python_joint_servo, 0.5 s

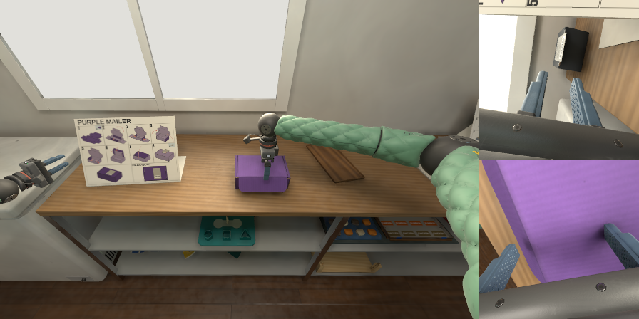R joints 78 38 -89 102 83 -87 -25, 754 -107 912, -7 1 -100, 100 -2 -7, 110. L joints 75 84 -108 81 -130 -33 126, 779 782 932, 94 -31 -12, -12 4 -99, 30. Torso joints 713. Base. Head 0 40. Camera 146 5 1481, 76 0 -65, 0 -100 0
right.servo_j([1.362, 0.659, -1.554, 1.773, 1.449, -1.515, -0.437])
right.gripper.move(0.110)
left.servo_j([1.316, 1.467, -1.881, 1.413, -2.272, -0.571, 2.197])
left.gripper.move(0.030)
torso.move(0.713)
base.move(0.000, 0.000, 0.000)
head.move(-0.001, 0.699)

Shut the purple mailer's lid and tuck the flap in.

right.servo_j([1.428, 0.657, -1.522, 1.769, 1.563, -1.601, -0.441])
right.gripper.move(0.091)
left.servo_j([1.319, 1.471, -1.880, 1.417, -2.276, -0.568, 2.201])
torso.move(0.711)
head.move(0.002, 0.699)
